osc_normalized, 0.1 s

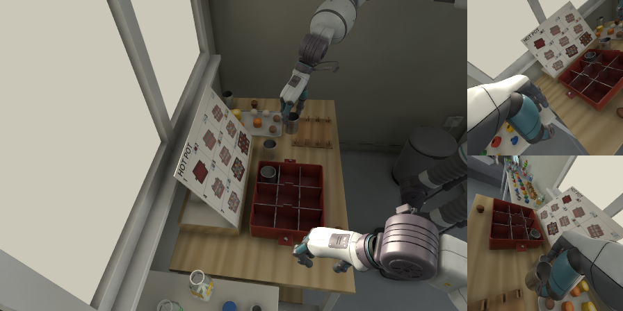R 649 -63 171, 0 0 -100, 62 78 0, 31, tips 21 23 153, 22 92 155, 9 56 79. L 549 514 213, 0 0 -100, -97 25 0, 44, tips 21 -26 153, 30 -90 155, 6 -90 154. Base. Camera 654 819 928, 18 -64 -74, -98 -18 -9

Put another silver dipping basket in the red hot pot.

[-0.058, 0.138, -0.001, 0.000, 0.000, 0.000, 0.74, 0.000, 0.000, 0.000, 0.000, 0.000, 0.000, 0.000, 0.000, 0.000, 0.000, 0.000, 0.000, 0.000, 0.000, 0.000, 0.27, 0.000, 0.000, 0.000, 0.000, 0.000, 0.000, 0.000, 0.000, 0.000, 0.000, 0.000, 0.000]
